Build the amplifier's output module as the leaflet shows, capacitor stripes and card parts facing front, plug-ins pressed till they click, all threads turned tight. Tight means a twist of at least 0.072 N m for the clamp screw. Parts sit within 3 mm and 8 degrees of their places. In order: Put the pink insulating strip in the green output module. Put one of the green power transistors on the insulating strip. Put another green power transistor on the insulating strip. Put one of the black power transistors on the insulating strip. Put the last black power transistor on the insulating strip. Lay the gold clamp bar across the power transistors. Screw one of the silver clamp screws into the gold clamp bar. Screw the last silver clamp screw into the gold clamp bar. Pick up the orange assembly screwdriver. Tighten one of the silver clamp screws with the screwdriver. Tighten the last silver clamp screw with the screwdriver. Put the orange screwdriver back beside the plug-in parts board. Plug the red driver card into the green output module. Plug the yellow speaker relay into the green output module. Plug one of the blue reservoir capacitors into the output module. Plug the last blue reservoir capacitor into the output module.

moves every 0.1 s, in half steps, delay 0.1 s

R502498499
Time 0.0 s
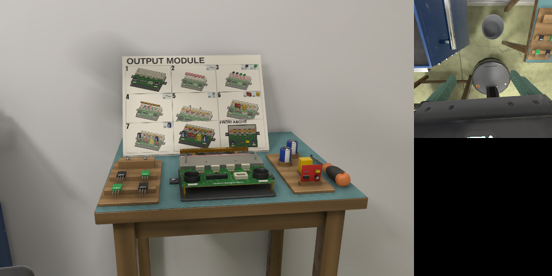C518 R382519419500600500598500520110e407425338

B503496500
B511487500
R503500501 B521475500
B530465500
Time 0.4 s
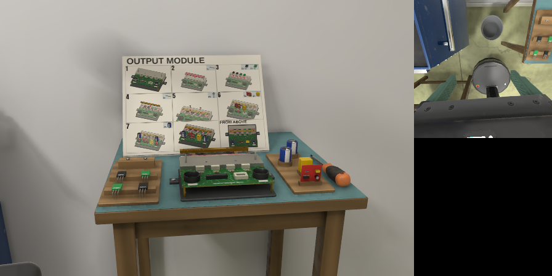C518 R387519426500600500598500520110e412425343

B535459499
B535458499
R499500498 B531462500
B524470500
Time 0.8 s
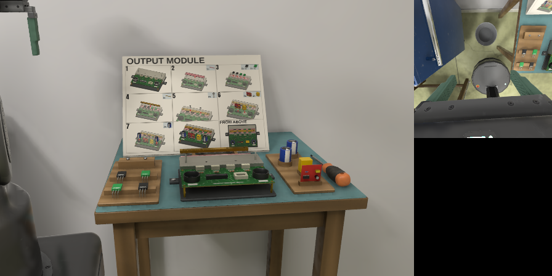C518 R401519442500600500598500520110e426425361

B515482500
hold
hold
hold
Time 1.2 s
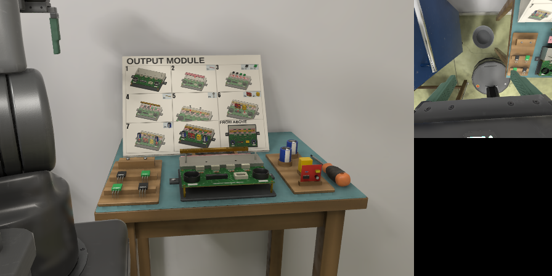C518 R404519446500600500598500520110e430425365

hold
hold
hold
hold
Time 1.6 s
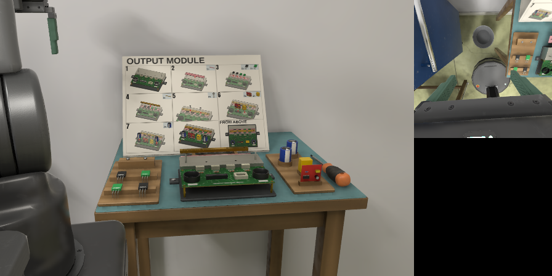C518 R404519446500600500598500520110e429425365

R519498502500502500460
R539500508500506500460
R564500514500516500460
R581502517500526500500
R593504518500532500460
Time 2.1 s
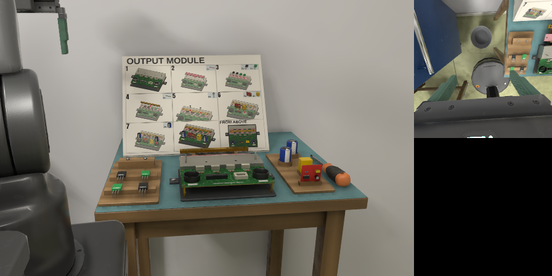C518 R414519449500600500599500511085e432425366

R593506520500536500465
R593510520502538499500
R593512518501538497500
R591514519499536498500
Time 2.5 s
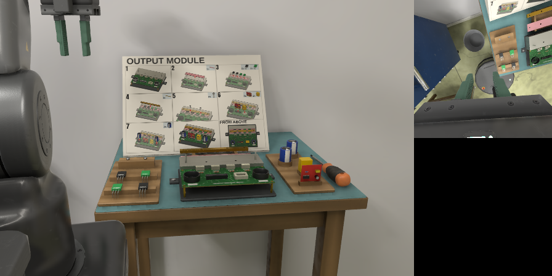C518 R434521454499600500599501484039e437425370

R591518519500536500500
R591522519502538499500
R588524518501538497500
R588528518499538498500
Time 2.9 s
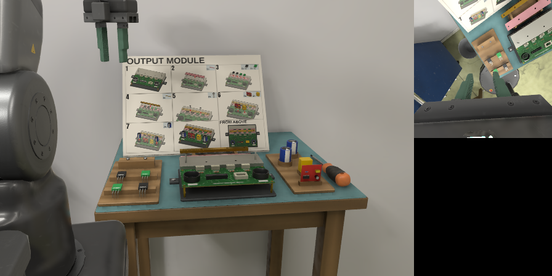C518 R453525458499600500591501458039e441427377

R586530519500536500500
R586534519502536499500
R584538518501538497500
R581540517499538498500
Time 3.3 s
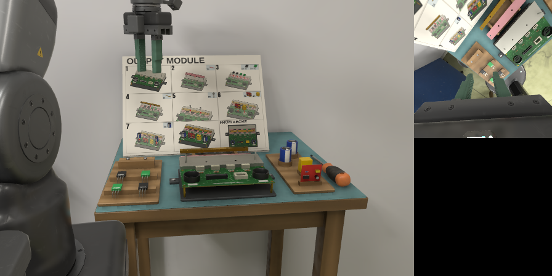C518 R472533463500600500575500434039e448431386

R578544516500536500500
R578550514502536499500
R573556514502538499500
R569560514502538499500
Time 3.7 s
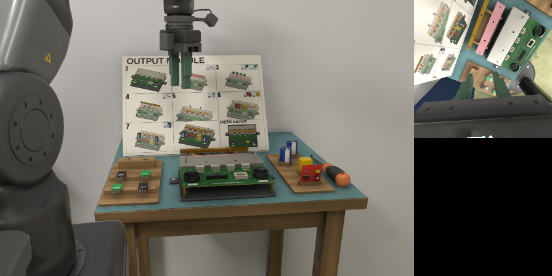C518 R489543467499600500554500416039e456437397

R563566512499536498500
R556570511499536498500
R549576510502536499500
R538582506502534499500
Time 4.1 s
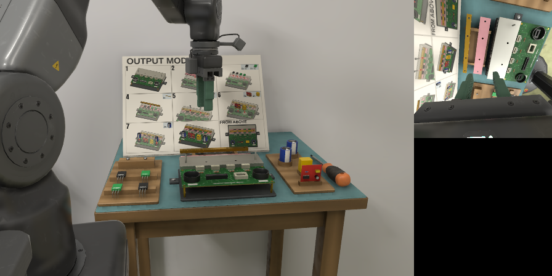C518 R502558470500600499529500404039e465447407

R526582503502528499500
R514566502500518500500
R506546499500508500500
R501524497
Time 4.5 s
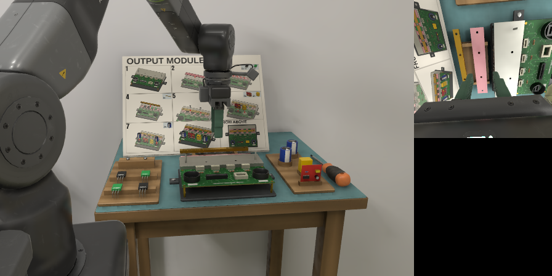C518 R508574471499600500512500401039e470454414

hold
hold
hold
hold
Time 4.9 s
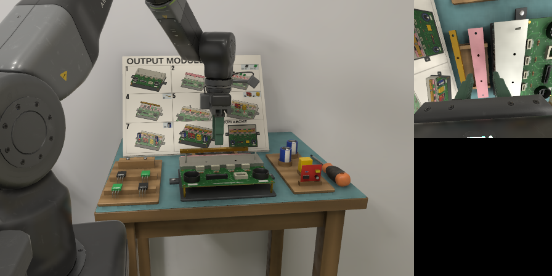C518 R508576471499600500512500401039e470455415

hold
hold
R496496497
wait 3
R498518505501500497500
R499536512
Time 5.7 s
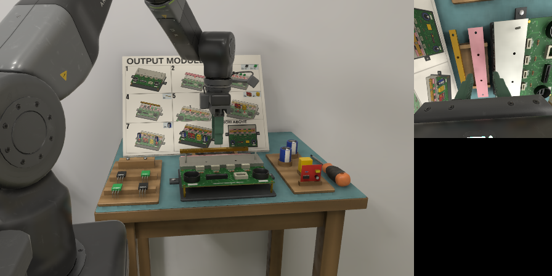C518 R508576471500600500512500401039e470455415

R498542510
R498536501
R496530497
R498526496
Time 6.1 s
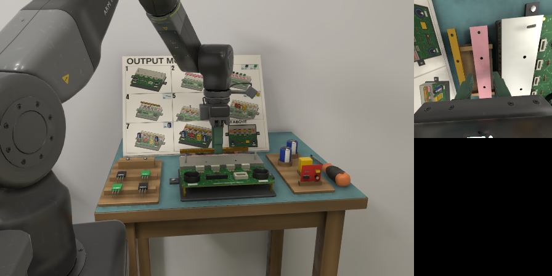C518 R508585473500600500512500401039e471461420

R499514498
hold
R499498498
hold
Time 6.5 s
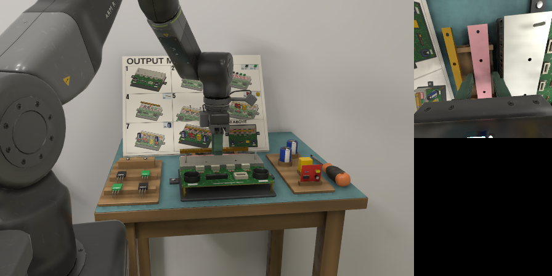C518 R508588473500600500512500401039e471462421

R499498498500500500495
hold
hold
hold
R497498499500500500495
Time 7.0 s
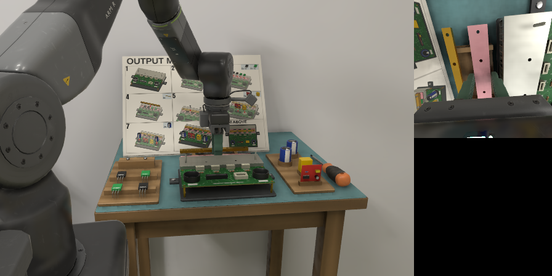C518 R508588473500600500512500401032e471462421

hold
R499498498500500500495
hold
R499496498500500500495
R499486498
R499470498
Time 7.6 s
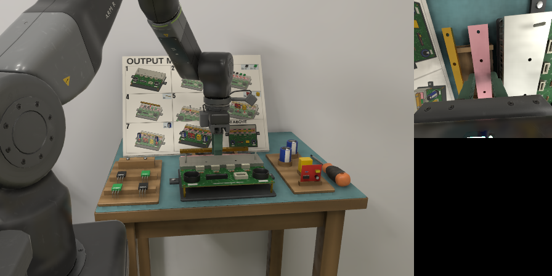C518 R508588473500600500512500401031e471461420

R498448496
R499434487
R502446457
R506468429
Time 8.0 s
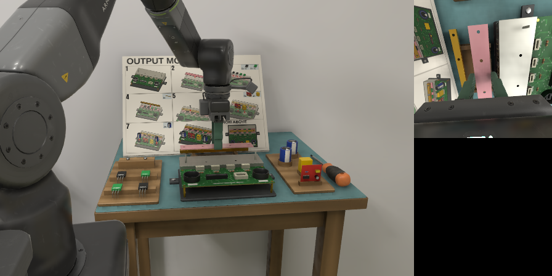C518 R508577471500600500512500401031e469454414

R508486419
R507496426
R503506450
R502508471
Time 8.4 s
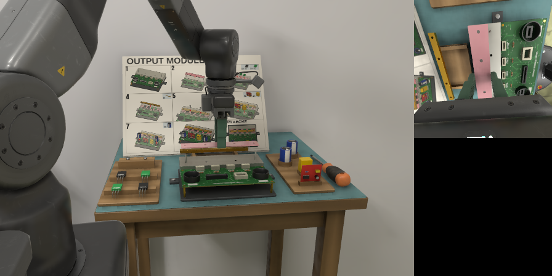C518 R510575455500600500512500401031e471448406

R499506485
hold
hold
hold
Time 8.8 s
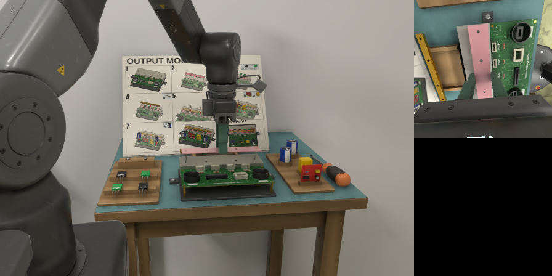C518 R510576453500600500512500401031e471448406

R499502498
R500504500
R500506500
R497508499
R496514497
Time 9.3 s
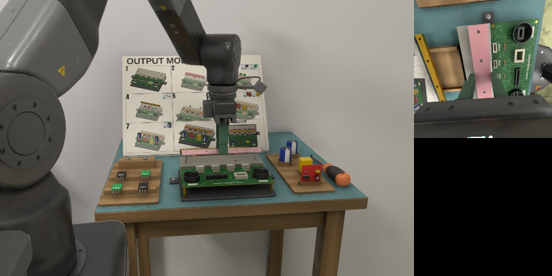C518 R510578453500600500512500401031e471449407

R499520498
R499520498
R499516498
hold
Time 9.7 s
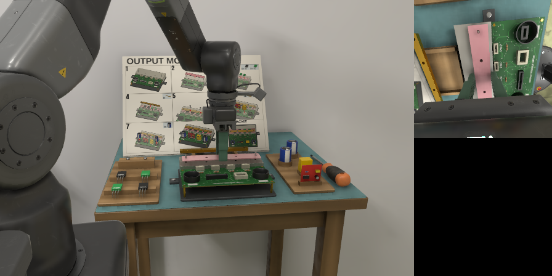C518 R510582453500600500512500401031e472451409

R499502498
hold
hold
R499496498500500500510
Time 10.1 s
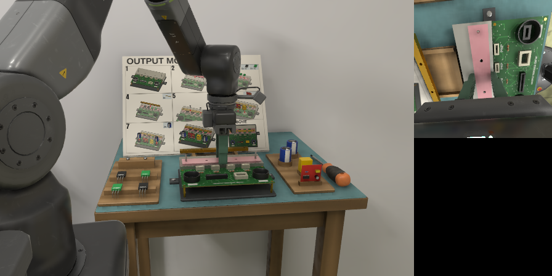C518 R510583453500600500512500401031e473451410

R498496496500500500508
hold
hold
hold
hold
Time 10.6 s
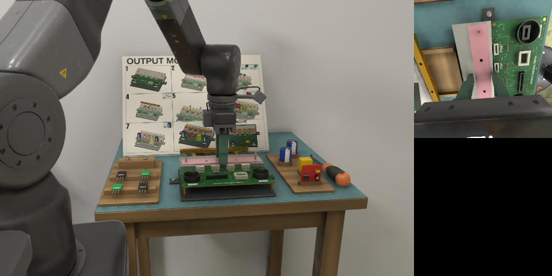C518 R510582453500600500512500401039e473451410

R497496499
R493486499500494500500
R485472496500482500500
R463464491500458500500
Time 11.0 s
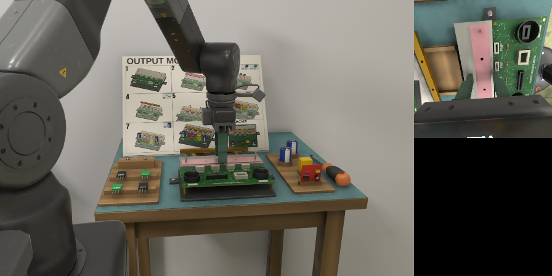C518 R508579453500600500521500402039e471449408

R440462486500438500500
R422472484500424500500
R413486484500418500500
R410494483501416502500
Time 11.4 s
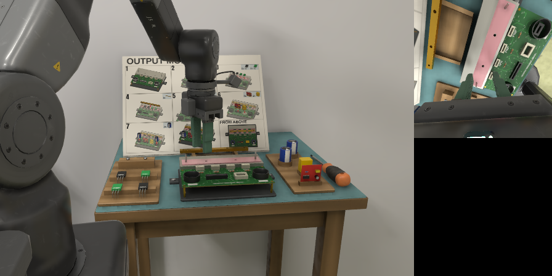C518 R491574450501600500571500430039e461443403

R409498481501416502500
R408502479500416500500
R411508480500416500500
R422522484498422501500
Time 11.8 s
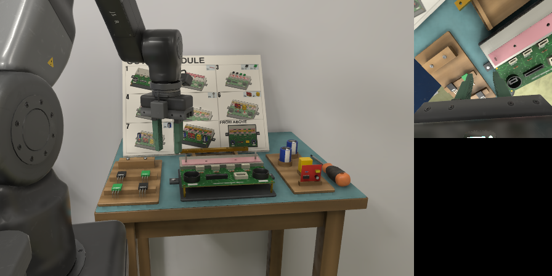C518 R474575446501600500597500477039e451439400

R436538486498434501500
R461540492500460500500
R485532496501486502500
R498518496501498502500
